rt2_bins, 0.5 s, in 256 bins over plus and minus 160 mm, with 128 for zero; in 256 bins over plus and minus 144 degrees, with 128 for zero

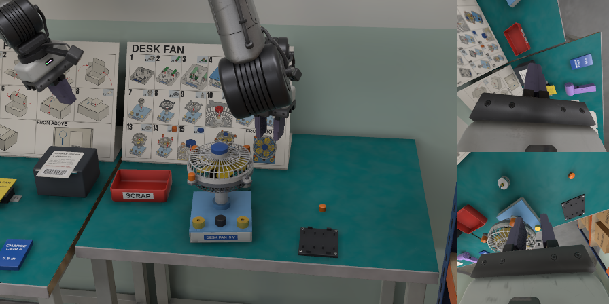R 282 -143 187, 1 0 -100, 50 -87 0, 28. L -90 31 313, 36 -12 -93, -92 -21 -33, 0. Base. Camera -536 -1153 873, 50 71 -49, 81 -59 -3

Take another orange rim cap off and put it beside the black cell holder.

0 111 150 120 128 128 112 179 128 128 128 128 128 128 255 128 128 128
